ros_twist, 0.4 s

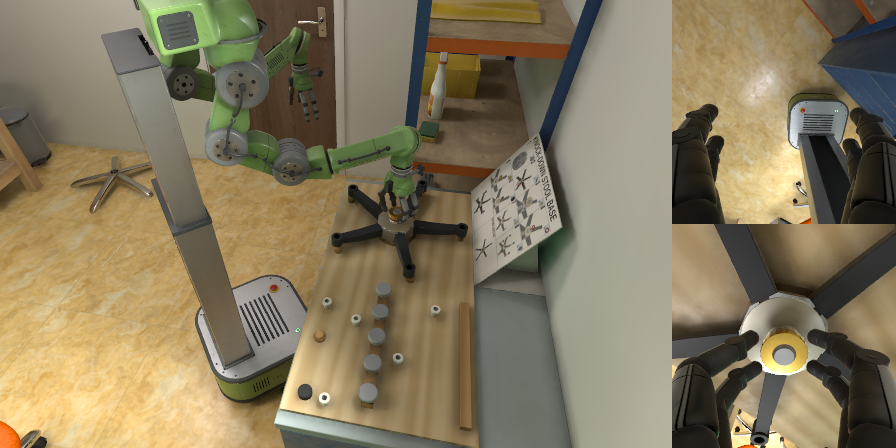R 451 -323 96, 0 0 -100, 14 -99 0, 48, tips 19 -32 146, 18 31 146, -18 32 147, -18 -32 147. L 427 275 163, 0 0 -100, 0 -100 0, 126, tips 18 74 147, 18 -74 147, -18 -74 147, -18 74 147. Base. Camera -169 -1098 991, 33 64 -70, 88 -48 -2

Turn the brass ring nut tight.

right_twist: {linear: {x: 0.001, y: -0.001, z: 0.001}, angular: {x: 0.00, y: 0.00, z: 0.00}}
right_gripper: {position: 0.026}
right_thumb: {thumb_x: 0.000, thumb_y: 0.030, thumb_z: 0.000}
right_index: {index_x: 0.000, index_y: -0.031, index_z: 0.001}
right_middle: {middle_x: 0.000, middle_y: -0.031, middle_z: 0.000}
right_ring: {ring_x: 0.000, ring_y: 0.031, ring_z: 0.000}
left_twist: {linear: {x: 0.000, y: 0.000, z: 0.000}, angular: {x: 0.00, y: 0.00, z: 0.00}}
left_gripper: {position: 0.126}
left_thumb: {thumb_x: 0.000, thumb_y: 0.000, thumb_z: 0.000}
left_index: {index_x: 0.000, index_y: 0.000, index_z: 0.000}
left_middle: {middle_x: 0.000, middle_y: 0.000, middle_z: 0.000}
left_ring: {ring_x: 0.000, ring_y: 0.000, ring_z: 0.000}
cmd_vel: {linear: {x: 0.000, y: 0.000}, angular: {z: 0.000}}
